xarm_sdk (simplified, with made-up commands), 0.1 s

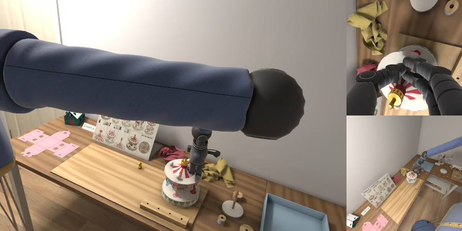R 783 -385 953, 31 13 -94, -86 -38 -34, 0, tips 0 -7 176, 15 6 178, -15 7 178. Base. Camera 16 -803 1645, 71 54 -45, 64 -76 10
arm.set_servo_cartesian([782.6, -385.0, 952.5, -160.2, -0.2, -66.1])
arm.set_gripper_position(0)
arm.move_thumb(0.0, -7.2, 176.0)
arm.move_index(15.2, 6.2, 178.2)
arm.move_middle(-15.2, 6.8, 177.8)
base.move(0.0, 0.0, 0.0)

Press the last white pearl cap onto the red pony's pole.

arm.set_servo_cartesian([782.0, -385.3, 941.2, -160.3, -0.2, -66.1])
arm.move_thumb(0.0, -2.2, 174.0)
arm.move_index(15.2, 1.2, 176.2)
arm.move_middle(-15.2, 3.8, 175.8)
